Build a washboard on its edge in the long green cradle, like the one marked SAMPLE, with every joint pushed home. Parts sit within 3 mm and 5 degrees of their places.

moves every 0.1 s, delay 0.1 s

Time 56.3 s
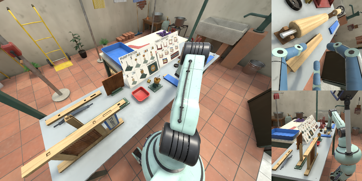C552 R627657431560547565580456458054t500465647i531518647m470517646e563558346 E459552

R500508502500499500500
R501515503
R501517502500499500500
R500516502500499501500
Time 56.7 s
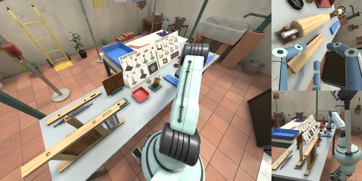C552 R627661432559547565580456459054t500465647i531518647m470517646e564562348 E459552

R500514501
R500514500500499500500
R500512500
R500511500t500505500i496497500m504498500
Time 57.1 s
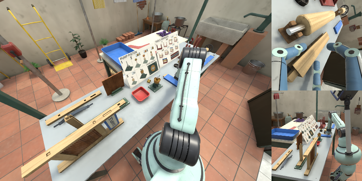C552 R627667433558548566581456460054t500465647i531518647m470517646e565565349 E459552

R500506500
R500503500t500505500i495497500m504498500
Rt500505500i495498500m504498500
R500502500t500505500i495498500m504498500
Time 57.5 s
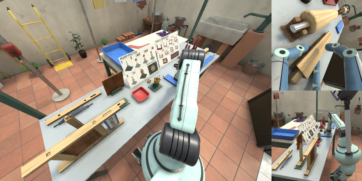C552 R627670433558548566581456460045t500469647i527515647m473516646e566568350 E459552

Rt500505500i495498500m504497500
Rt500505500i496497500m504497500
Rt500505500i496497500m499500500
Rt500505500i496497500
